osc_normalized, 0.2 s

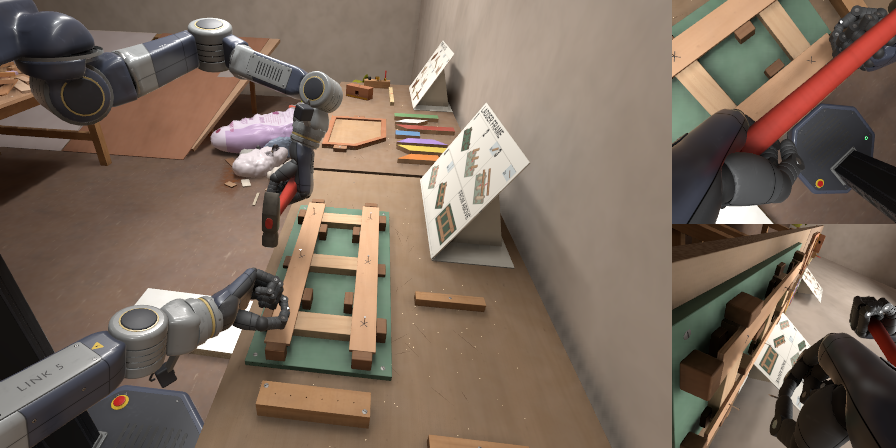R 500 18 98, 92 21 -33, -22 98 0, 0, tips 18 40 106, 19 52 108, 6 44 67, -10 42 59, -21 41 54. L 407 223 182, -81 -21 -55, -59 31 74, 0, tips 35 -65 102, 20 -42 64, 6 -40 64, -10 -37 60, -22 -34 57. Base. Camera 606 -434 573, -7 83 -55, 99 10 3

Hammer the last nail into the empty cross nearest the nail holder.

[-0.137, 0.147, -0.041, 0.032, -0.078, 0.067, 1.00, 0.000, 0.000, 0.000, 0.000, 0.000, 0.000, 0.000, 0.000, 0.000, 0.000, 0.000, 0.000, 0.000, 0.000, 0.000, 0.000, 0.000, 0.000, 0.000, 0.000, 0.000, 1.00, 0.000, 0.000, 0.000, 0.000, 0.000, 0.000, 0.000, 0.000, 0.000, 0.000, 0.000, 0.000, 0.000, 0.000, 0.000, 0.000, 0.000, 0.000]
